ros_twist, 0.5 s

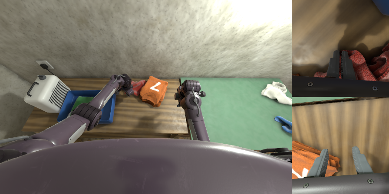R 444 -211 152, 14 0 -99, -99 0 -14, 44. L 589 147 5, 7 6 -100, 75 65 9, 3. Base. Head 0 60. Camera 123 0 779, 50 0 -87, 0 -100 0

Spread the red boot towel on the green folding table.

right_twist: {linear: {x: -0.001, y: 0.000, z: 0.000}, angular: {x: 0.00, y: 0.00, z: 0.00}}
right_gripper: {position: 0.044}
left_twist: {linear: {x: -0.030, y: 0.010, z: 0.068}, angular: {x: 0.12, y: -0.14, z: -0.08}}
left_gripper: {position: 0.006}
cmd_vel: {linear: {x: 0.000, y: 0.000}, angular: {z: 0.000}}
head: {pan: 0.00, tilt: 0.00}
